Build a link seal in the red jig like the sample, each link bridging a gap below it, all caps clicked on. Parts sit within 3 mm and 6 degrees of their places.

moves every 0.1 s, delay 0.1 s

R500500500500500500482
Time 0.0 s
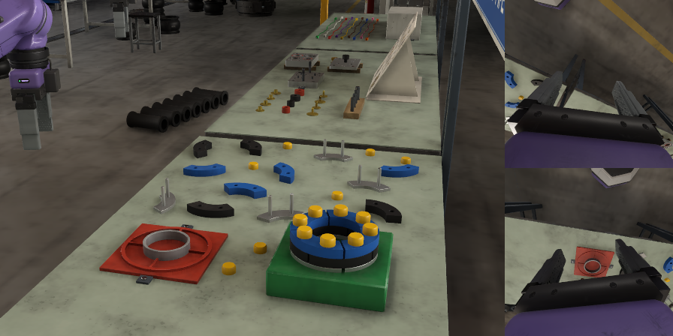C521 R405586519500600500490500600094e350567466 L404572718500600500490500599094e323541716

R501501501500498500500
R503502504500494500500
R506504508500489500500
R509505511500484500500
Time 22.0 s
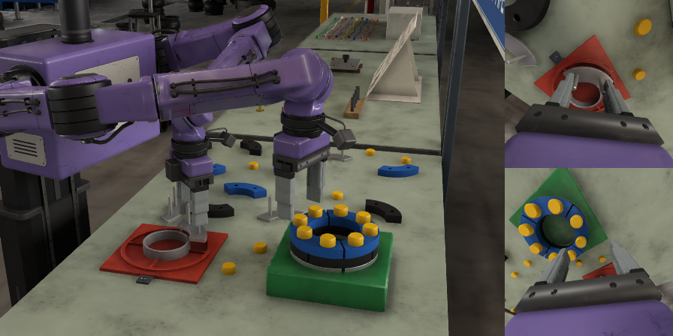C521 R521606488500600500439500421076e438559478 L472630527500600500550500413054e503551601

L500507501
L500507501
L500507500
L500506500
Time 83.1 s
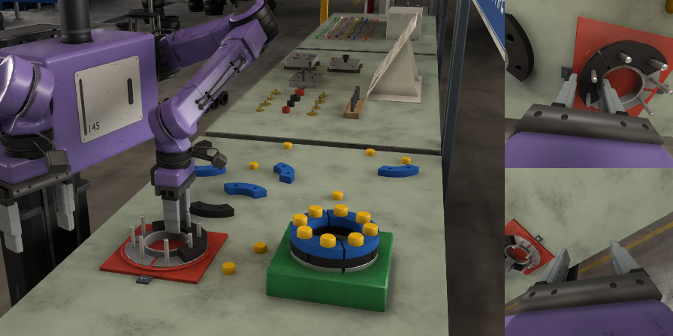C521 R425602454500600500439500421076e346576463 L464637534500600500475500403043e502548600

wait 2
L500493500
L500484500
L500472500
L501465502
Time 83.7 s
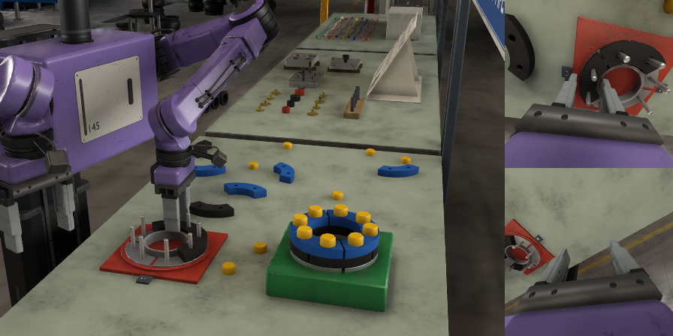C521 R425602454500600500439500421076e346576463 L464635534500600500475500403043e501546601

L506466512500499500500
L511472524500499500513
L519482539
L525491551500499501500
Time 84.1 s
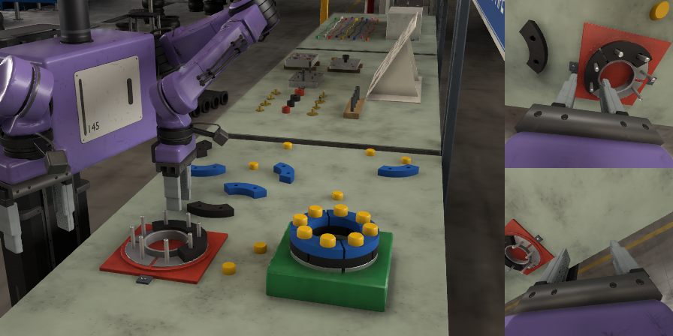C521 R425602454500600500439500421076e346576463 L466624538500600500476500403043e503540611

L528503557e513495560
L527513556500499500500e511500558
L522526546501499500500
L515535534501499500500
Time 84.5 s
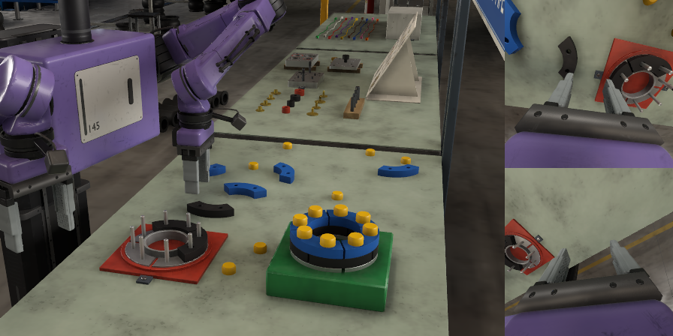C521 R425602454500600500439500421076e346576463 L473624554500600499477499403056e506539626

L509535519501499500500
L504528510
L502516503
hold
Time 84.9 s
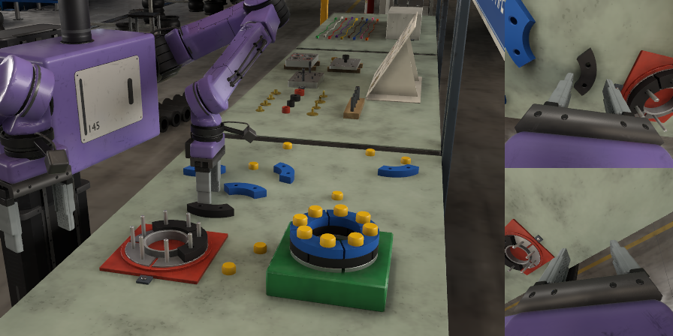C521 R425602454500600500439500421076e346576463 L477635563499600500478500402056e509544632

L500502500
hold
hold
L500506500
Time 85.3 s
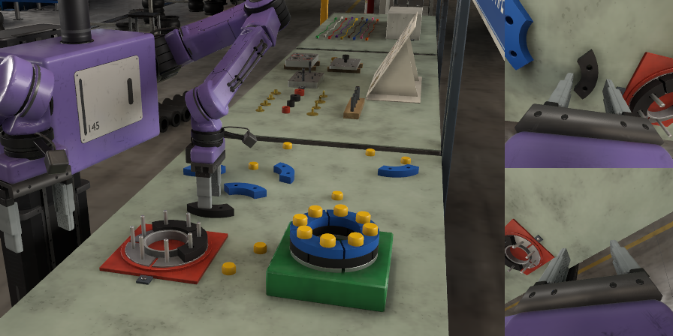C521 R425602454500600500439500421076e346576463 L477637563500600500478500402056e509544631

L500511500
L500514501
L500513501
hold
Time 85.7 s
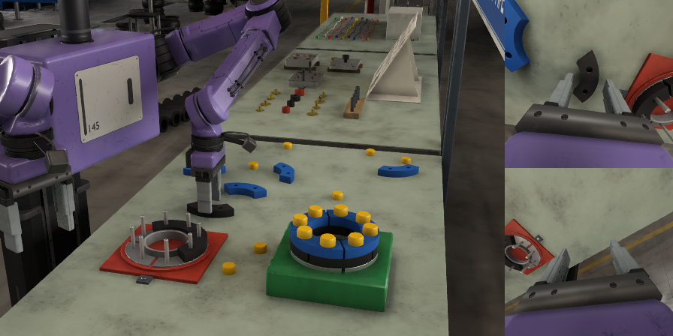C521 R425602454500600500439500421076e346576463 L477640563500600500478500402056e510546630

L500504500
hold
L500500500500500499460
L500500500500500499460
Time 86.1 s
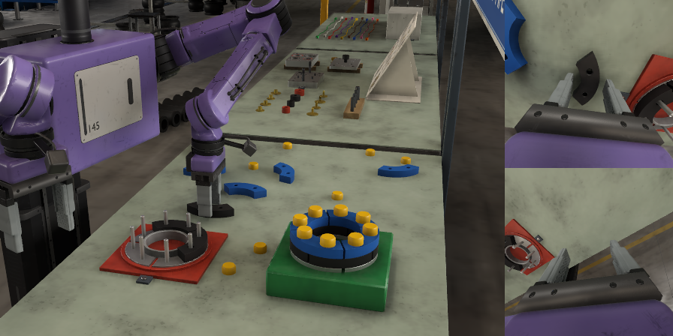C521 R425602454500600500439500421076e346576463 L477641563500600500478500402048e510547629

L500500500500500500460
L500500500500500500490
L500500500500500500490
L500500500500500500490
L500500500500500500490
hold
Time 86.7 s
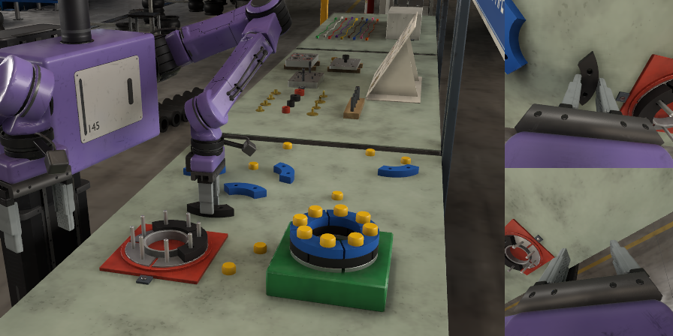C521 R425602454500600500439500421076e346576463 L477641563500600500478500402029e510546629

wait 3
L500496500
L500491500
L500485500
L500480500
L499475499
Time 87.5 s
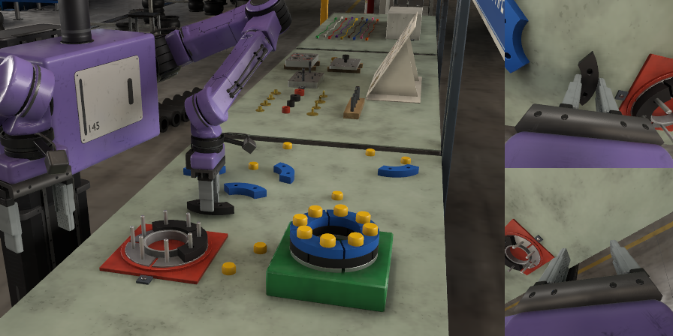C521 R425602454500600500439500421076e346576463 L477638563500600500478500402029e509545631

L498471495
L494466483
L489464470
L483467456
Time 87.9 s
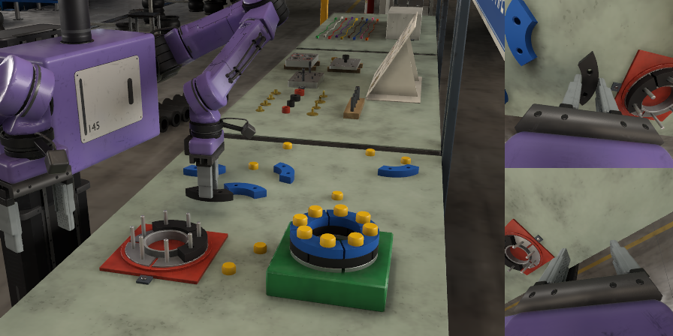C521 R425602454500600500439500421076e346576463 L476629560500600500478500402029e507540630

L479475447
L477484441
L476491439499501501500
L476496438
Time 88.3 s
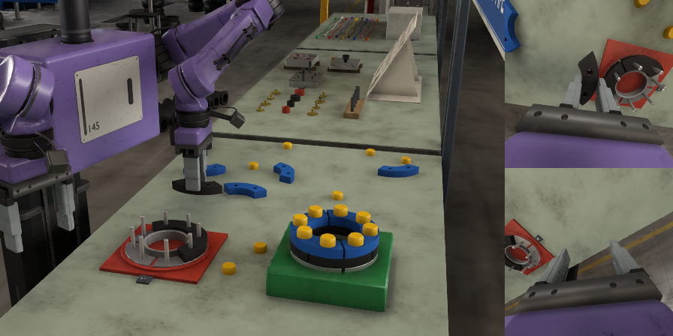C521 R425602454500600500439500421076e346576463 L471621546501600501478501402029e504538617

L476499438
L476502438
L477503438
L479506443
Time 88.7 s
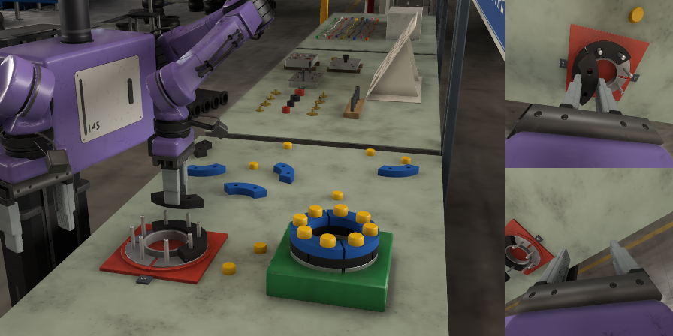C521 R425602454500600500439500421076e346576463 L462620523500600501477501403029e495542593

L481507449
L486509463
L491510476499501500500
hold
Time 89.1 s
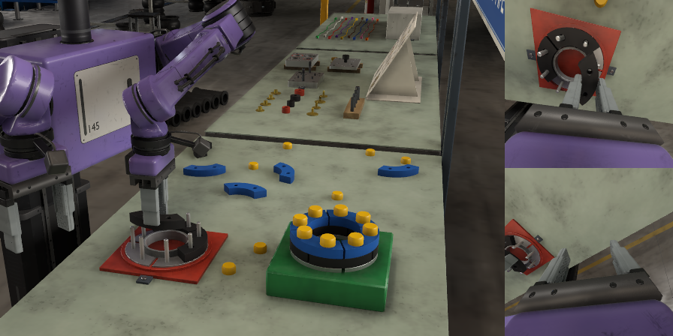C521 R425602454500600500439500421076e346576463 L457622508500600501477500403029e487546583

hold
L501501499
hold
hold
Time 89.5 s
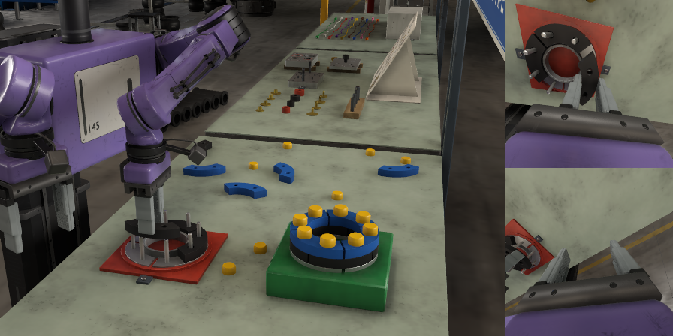C521 R425602454500600500439500421076e346576463 L456624505499600500476500403029e486548581

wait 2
L501501500500499499500
L501503499
L501505499
L501507499
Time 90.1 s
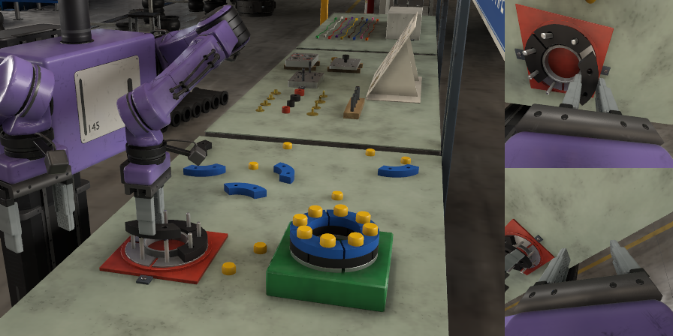C521 R425602454500600500439500421076e346576463 L456624505500600500477500403029e485549580

L501507500
L500507500
L500507501
L500509500
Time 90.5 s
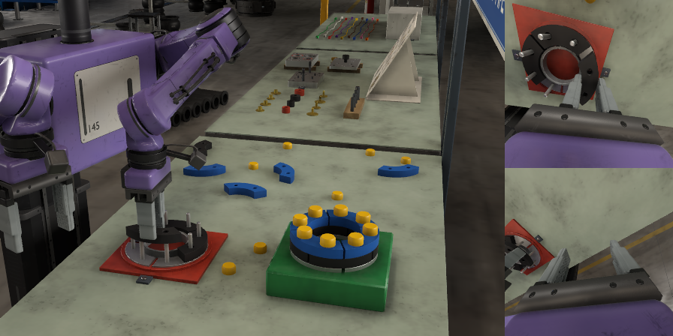C521 R425602454500600500439500421076e346576463 L456626505500600500477500403029e485550580

L500510499e498501498
L500510499
L500507499
L500507500
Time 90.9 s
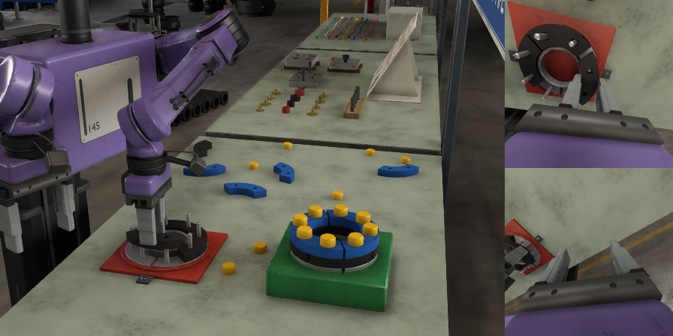C521 R425602454500600500439500421076e346576463 L456629504500600500477500403031e485550579

L500507500
L500507500
L500507500
L500507500
